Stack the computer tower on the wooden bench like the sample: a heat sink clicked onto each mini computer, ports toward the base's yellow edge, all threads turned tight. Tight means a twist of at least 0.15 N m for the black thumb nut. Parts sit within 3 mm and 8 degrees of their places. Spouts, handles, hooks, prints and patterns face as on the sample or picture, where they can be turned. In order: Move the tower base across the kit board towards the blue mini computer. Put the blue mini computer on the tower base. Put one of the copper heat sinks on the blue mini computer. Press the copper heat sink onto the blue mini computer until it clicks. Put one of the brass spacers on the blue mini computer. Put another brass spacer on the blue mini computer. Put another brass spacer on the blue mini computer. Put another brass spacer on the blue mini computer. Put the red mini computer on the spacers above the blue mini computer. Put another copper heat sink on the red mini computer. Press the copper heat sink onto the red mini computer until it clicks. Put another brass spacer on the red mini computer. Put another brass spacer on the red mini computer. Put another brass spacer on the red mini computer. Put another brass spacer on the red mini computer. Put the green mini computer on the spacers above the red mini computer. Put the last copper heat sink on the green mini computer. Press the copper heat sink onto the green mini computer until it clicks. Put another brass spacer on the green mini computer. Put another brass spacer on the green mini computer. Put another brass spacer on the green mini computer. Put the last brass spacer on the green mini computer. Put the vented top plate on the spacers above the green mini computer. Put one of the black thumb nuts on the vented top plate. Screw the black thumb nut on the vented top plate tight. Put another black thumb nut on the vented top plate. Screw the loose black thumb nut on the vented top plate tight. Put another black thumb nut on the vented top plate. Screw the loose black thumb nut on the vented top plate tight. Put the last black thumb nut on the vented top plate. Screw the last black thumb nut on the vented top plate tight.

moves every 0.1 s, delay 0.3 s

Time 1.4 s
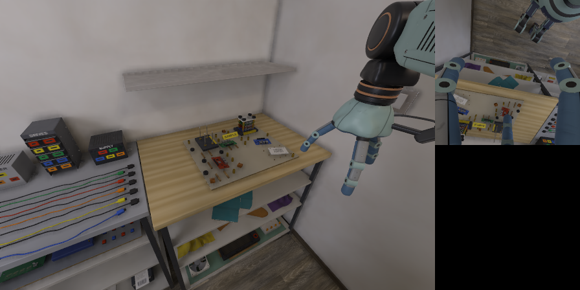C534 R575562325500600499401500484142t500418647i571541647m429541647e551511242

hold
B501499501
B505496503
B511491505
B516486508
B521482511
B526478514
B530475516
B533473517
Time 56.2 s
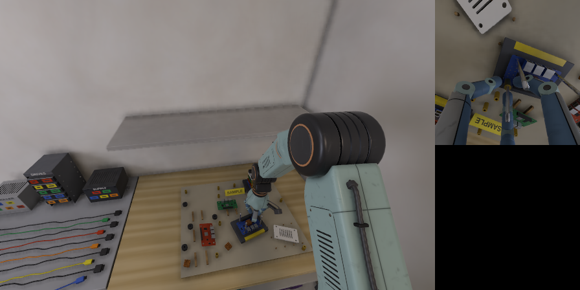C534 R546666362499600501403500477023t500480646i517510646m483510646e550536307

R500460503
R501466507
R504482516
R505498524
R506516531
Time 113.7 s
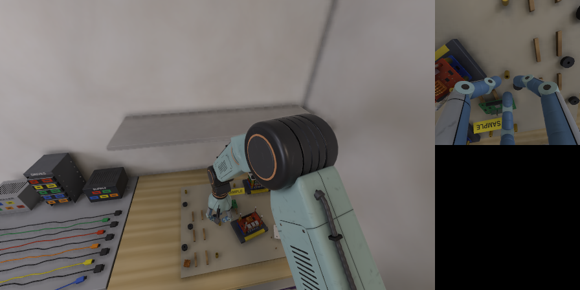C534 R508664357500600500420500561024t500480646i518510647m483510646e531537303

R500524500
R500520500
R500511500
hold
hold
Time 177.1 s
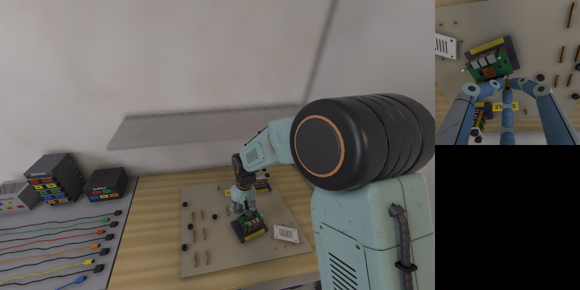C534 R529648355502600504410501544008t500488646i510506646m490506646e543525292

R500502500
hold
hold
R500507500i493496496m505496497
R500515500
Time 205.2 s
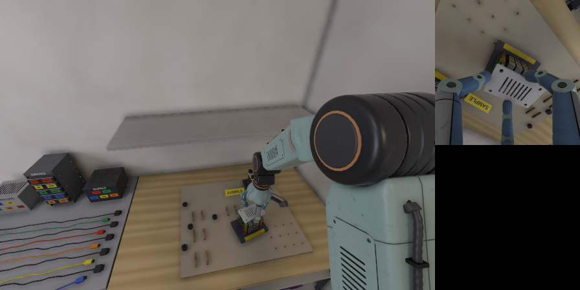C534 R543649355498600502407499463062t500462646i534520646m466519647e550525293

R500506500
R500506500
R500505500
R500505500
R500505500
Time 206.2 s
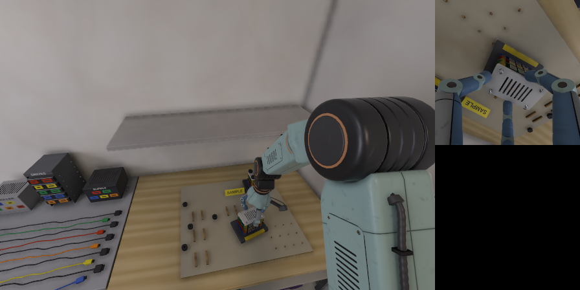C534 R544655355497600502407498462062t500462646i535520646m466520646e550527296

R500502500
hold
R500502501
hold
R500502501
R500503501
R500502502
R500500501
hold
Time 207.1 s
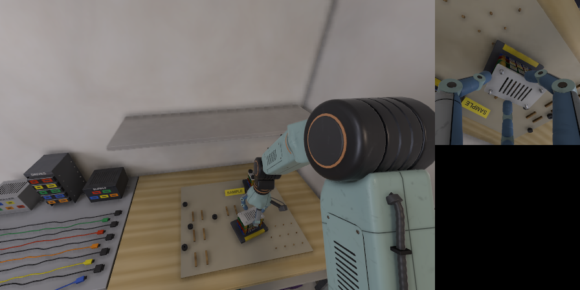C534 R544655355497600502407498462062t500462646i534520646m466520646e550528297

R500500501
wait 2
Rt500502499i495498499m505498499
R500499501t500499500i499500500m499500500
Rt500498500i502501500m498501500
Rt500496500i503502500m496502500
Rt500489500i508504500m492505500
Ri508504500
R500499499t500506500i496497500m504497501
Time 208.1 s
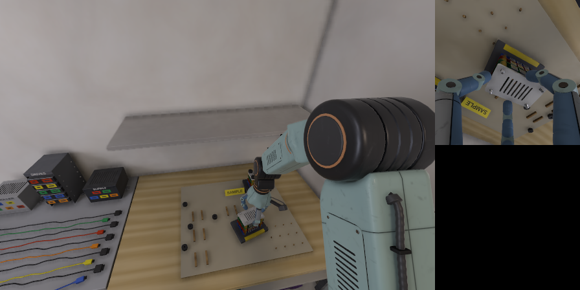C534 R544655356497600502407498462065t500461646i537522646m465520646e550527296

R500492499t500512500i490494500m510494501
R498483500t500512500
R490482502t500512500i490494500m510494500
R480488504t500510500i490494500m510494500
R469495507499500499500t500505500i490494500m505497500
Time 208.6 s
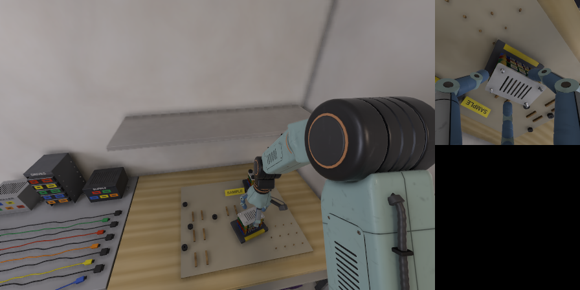C534 R544652355497600502407498462063t500462646i536521647m466520647e550526294

R459501510t500503500i496497500m505497500
R454506511i498499499m503498499
R453508511499499499500t500509497i491495496m512493495
R455512510t500503499i495498498m504498498
R457516510t500507497i490494496m509495496
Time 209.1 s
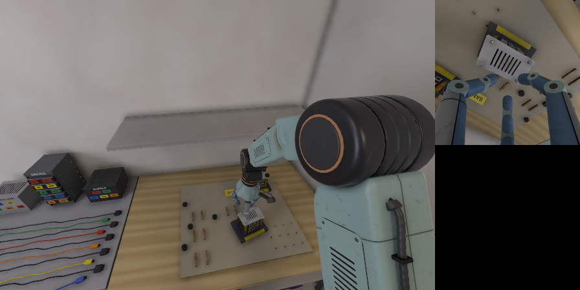C534 R528648359498600501407499462039t500473646i524514647m476514647e542528296

R464523508500500500500t500496502i504502503m495503503
R472529506i505503503
R483527504
R493521502
R498512500
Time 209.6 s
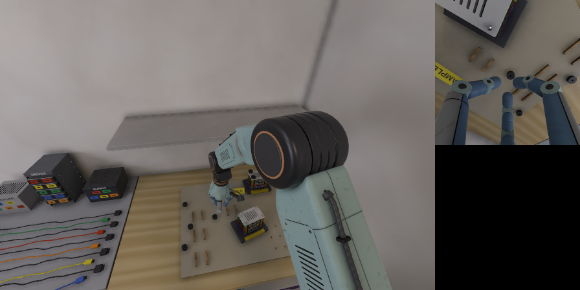C534 R506658365500600500408500461027t500477645i518511645m482510645e530539305

hold
hold
hold
R501511501
R501522501
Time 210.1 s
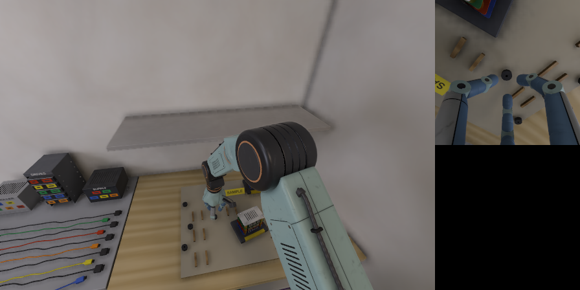C534 R502665365500600500408500461035t500474647i522513647m478513647e528543308

R500523501
R500519500
R500511500
hold
hold
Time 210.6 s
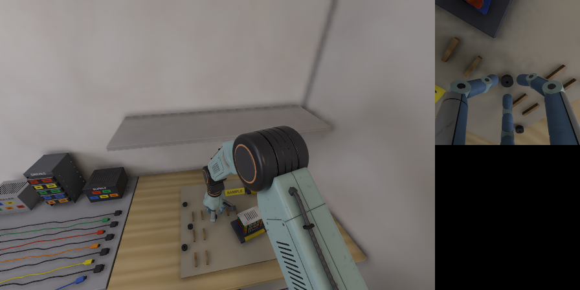C534 R502674366500600500408500461035t500474647i522513647m478513647e526548312

hold
Rt500510500i491495500m505497500
hold
Rt500506500i495497500m505497500
Rt500503500i497498500m505497500
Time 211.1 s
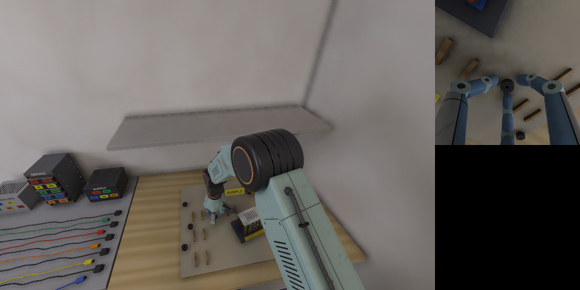C534 R502675366500600500408500461035t500475647i522513647m478513647e526548312

Rt500503499i497498499m503498499
Rt500506497i492495496m506496496
R501494500500499500500t500506497m506496496
R501484499500498500500
R506474497500492500500
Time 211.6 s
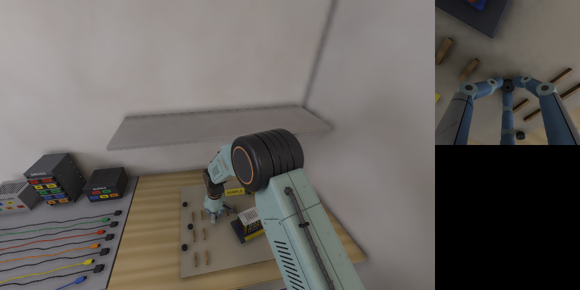C534 R502675366500600500408500461019t500483647i515509647m484510647e526548312

R514466494500482499500
R523464491500472499500t500504499i495497498m503498499
R530465489500463500500t500504498m504498498
R533469487499459500500i494496497m505498498
R534471487500457499500t500505498
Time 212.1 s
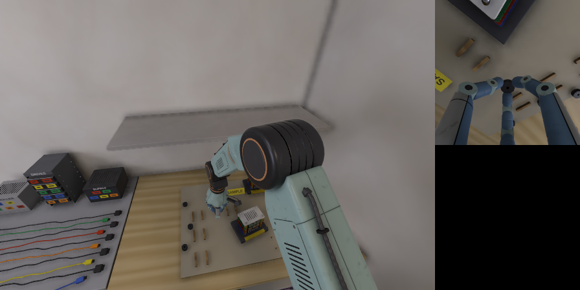C534 R509661363500600501421500438019t500483647i515509647m483509646e532538305

R531476488500460499500i493495496m506497497
R527483490499465499500t500505498
R520493493499473499500
R512503496500484500500m505497498
R506507497500492500500i494496497m504497498
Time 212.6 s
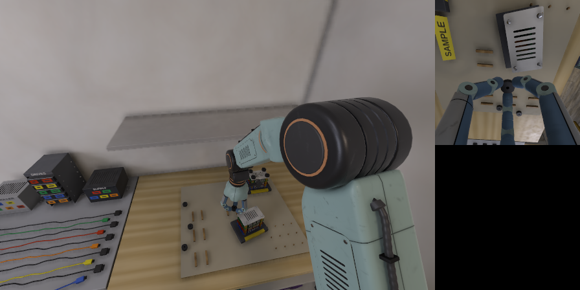C534 R526646356500600500485500401019t500483647i515508646m484510646e542526293

Rt500504498i495497498m503498499
R500501500
hold
hold
R500501501
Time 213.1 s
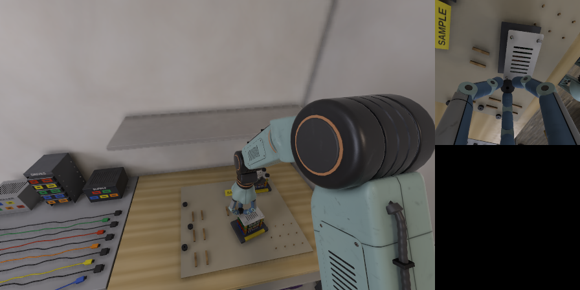C534 R529648355500600500501500400019t500483646i515509647m483510646e543526293

R500504501
R500505502501499500500
R500506501
R500506500
R500506500
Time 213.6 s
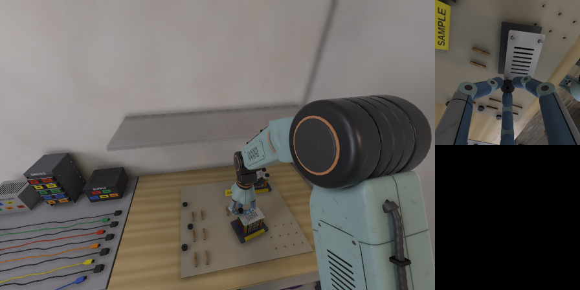C534 R529649355500600500501500400019t500484646i515509647m483510646e543526294

R500506500
R500499500
hold
hold
Rt500503499i494495497
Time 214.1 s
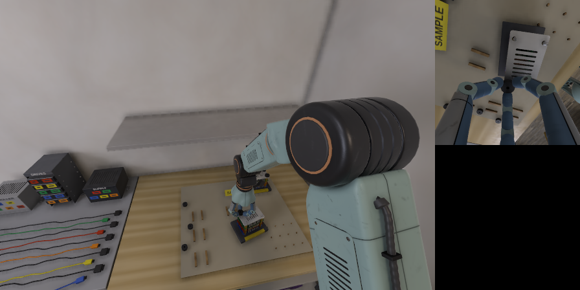C534 R529652355500600500502500400019t500483646i515509647m483510646e543527295

hold
hold
R500496500m503499499
R500492500
R500494500
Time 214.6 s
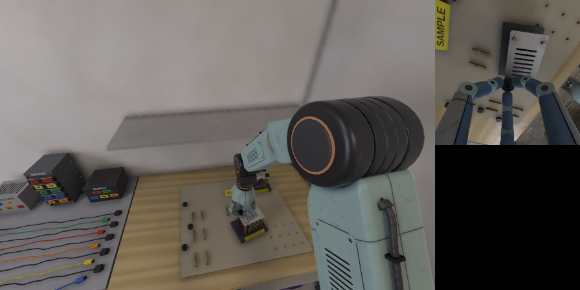C534 R529651355500600501502501400019t500484646i515508647m484509646e543527295

hold
hold
R501498500
R501496500499500500500
hold
hold
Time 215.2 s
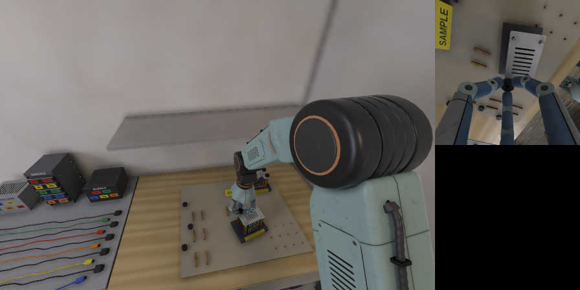C534 R529648355500600501502501400019t500484646i515508647m483509646e543526293

R500500500
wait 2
R500501500501501500500
hold
R501502500501500501500
R501503500
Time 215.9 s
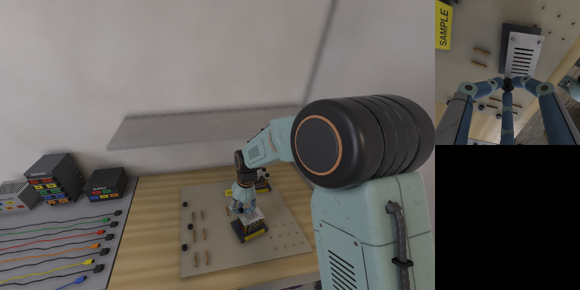C534 R529647355500600500502500400019t500484646i515508647m483509646e544526293

R501504500501500501500
R500504500
R500504500
R500505500
R500500500t500504498i493496496
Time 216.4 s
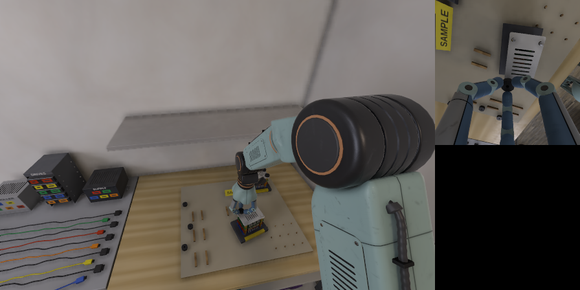C534 R530649355498600502501502400019t500484646i515508647m483509646e544526293

Rm504499499
hold
hold
hold
hold
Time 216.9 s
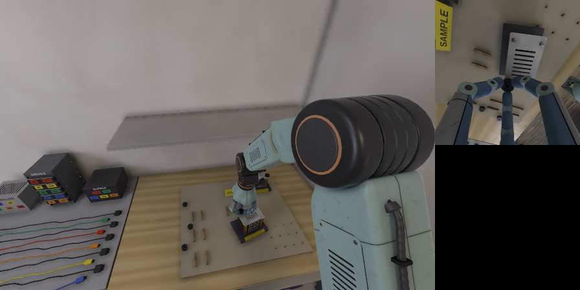C534 R530649355498600502501502400018t500484646i514508646m483509646e544526293

R500495500t500503499i495497498m503499499
R500491500
R500493500
hold
hold
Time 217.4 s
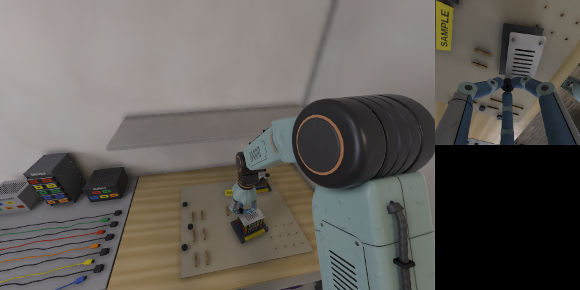C534 R530647355498600502501502400018t500484646i514508646m483509647e544525292

hold
hold
R500501499501500501500
R500502499
R500502500501500501500
R500502500501500501500
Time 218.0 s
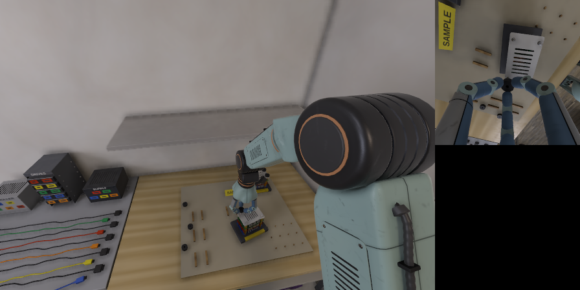C534 R530647355498600502501502400018t500484646i514508646m483509647e544525292

R500502500501500502500
R500502500
R500503499501500501500
R500505499
R500505500
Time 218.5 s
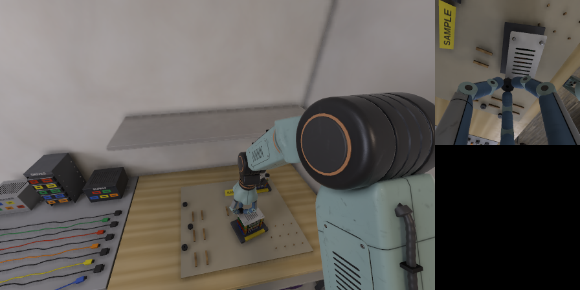C534 R530648355495600504501504400018t500484646i514508646m483509647e545525292

R500505501
R500506500
R500504500
R500500500m504499498
Rt500503499m505498498
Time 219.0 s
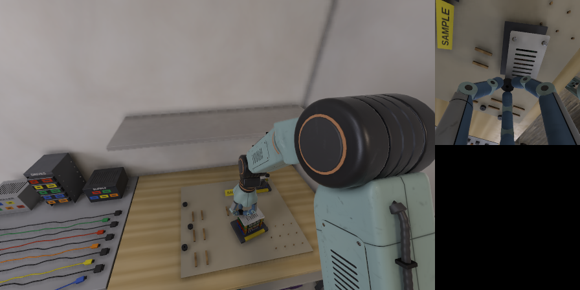C534 R530651355495600505501505400018t500484646i514508646m483509647e545526293

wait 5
Rt500501500i497498499m502499499
R500499500t500499500i501500500m499500500
R500497500t500498500i502501500m498501500
R500497500t500496500i504502500m496502500
R499502500498500497500t500494500i505503500m497502500
R498506500496500495500
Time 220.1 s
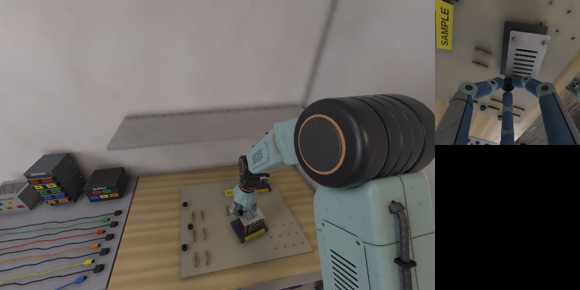C534 R530651355495600505501505400020t500484646i515509647m483510647e545526293

R499506501496500496500t500496500
hold
R500500499
hold
R500500500
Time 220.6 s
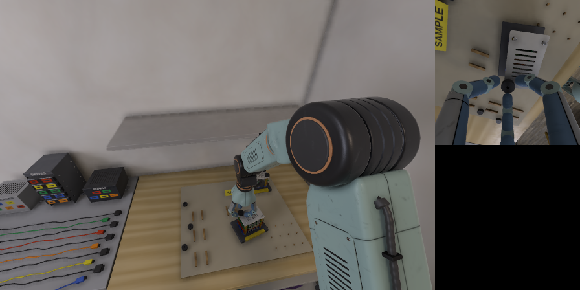C534 R529652355500600500501500400031t500477646i520512647m480512647e543527295

hold
hold
R500501500
hold
hold
hold
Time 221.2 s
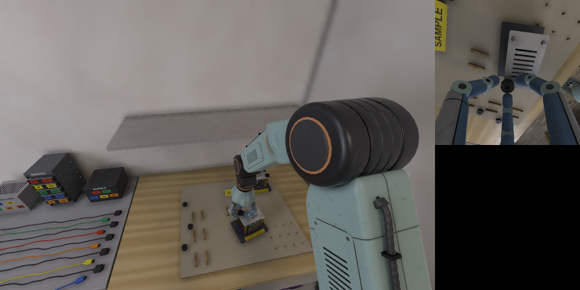C534 R529652355500600500501500400031t500477646i520512647m480512647e543527295

R500499500500525500500t500504501i495497500m504498500
R500499500500550500500
R500500500500558500500t500505500i495497500m504497500
R500500500500559501500t500506500i495497500m504497500
R500500500500559501500t500506500i499500500m504497500
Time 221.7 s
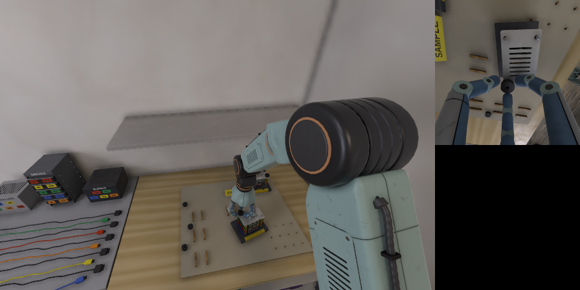C534 R529652355500600500465500406025t500479647i517510647m482511647e543527295

R500500500500559500500t500501500i497499499m501499500
R500500500500560500500t500503498i493497497m505496497
R500500500500558501500t500505496i490495495m508495495
R500500501500558501500
R501500501499559500500m506495497
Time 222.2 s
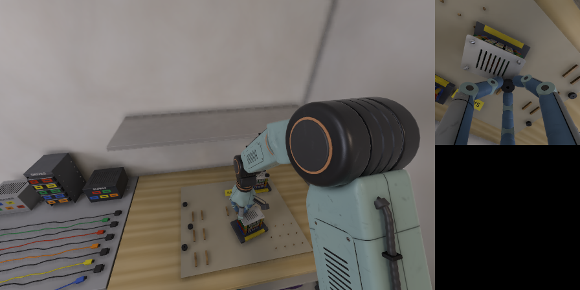C534 R529652355500600501400500492020t500483647i516508648m484510647e543527295

R501500500499559500500t500505498
R500500500500559501500
R500499500501559501500i491497496
R501499500500559500500
R501500500499559500500
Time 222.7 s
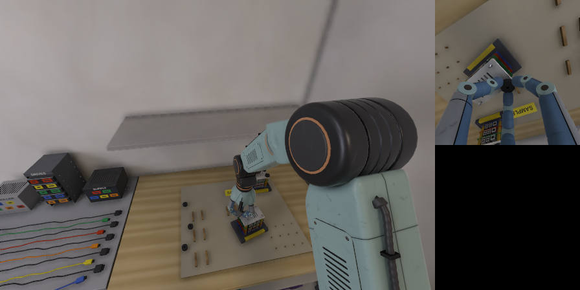C534 R529652355500600500449500586019t500483646i516508647m485509646e543527295

R501500500500558501500
R501499500500558501500
R501499500500560500500
R500500500500559500500
R500500500500559500500
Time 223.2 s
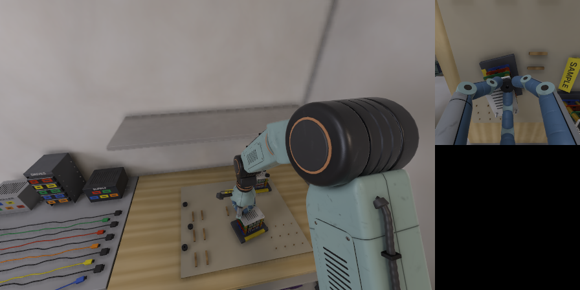C534 R529652355500600500555500583019t500483646i516508647m485509646e543527295

R501499500500559500500
R500499500500559501500
R500500500500558501500
R500500500500559500500
R500499500500560500500i493496497
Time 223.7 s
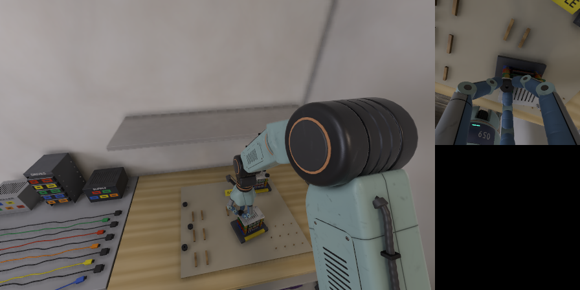C534 R529652355500600500599500486019t500483646i515508647m485509647e543527295

R500499500500554500500
R500500500500534500500
hold
Ri494496497m505496497
R500499500500500500500
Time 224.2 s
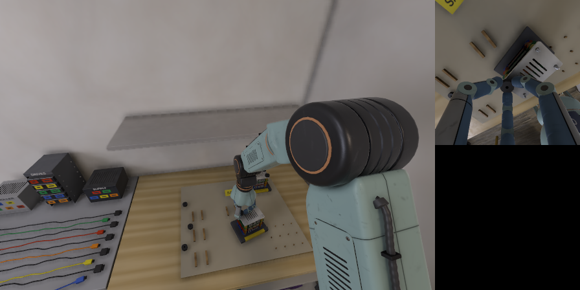C534 R529652355500600500545500411019t500483646i515508647m485509647e543527295

Rt500504499i495497498m504497498
Rt500501499i498499499m502499499
R500498500500496500500t500499500i501501500m499500500
R500497500500475500500t500497500i503502500m497502500
R500497500500453500500t500496500i503502500m497502500
R500497500500443500500t500497500
R500498500500440500500i502501500
